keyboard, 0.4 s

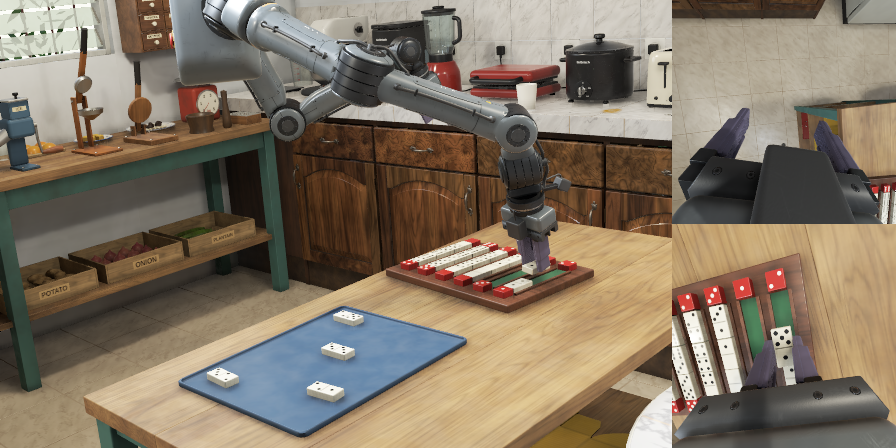R 342 551 1611, 16 95 26, 61 10 -78, 26. L 248 377 2356, 39 91 14, 49 -7 -87, 94. Base. Camera 1434, -2 27 96, 100 8 0

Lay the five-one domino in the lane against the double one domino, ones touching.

R> a2 f20 s2 i1 x26
